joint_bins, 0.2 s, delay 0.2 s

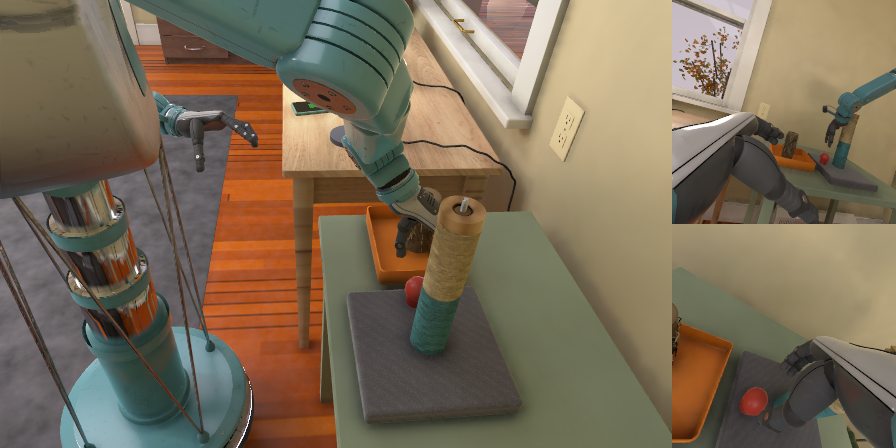R joints 71 41 -120 84 -148 63 -51, 472 -348 137, 0 0 -100, 65 -76 0, 65, tips 15 7 125, 22 87 126, 4 86 125. L joints -7 32 -45 81 -5 36 78, 273 66 156, 5 -93 -36, -93 9 -36, 96, tips 15 12 123, 21 -106 124, 4 -106 125. Torso joints 454. Base. Camera 57 -758 674, 39 66 -64, 88 -48 4

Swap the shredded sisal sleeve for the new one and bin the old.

128 128 128 128 128 128 128 172 128 128 128 128 128 128 128 128 128 128 128 128 128 128 128 128 255 128 128 128 128 128 128 128 128 128 128 128 128 128
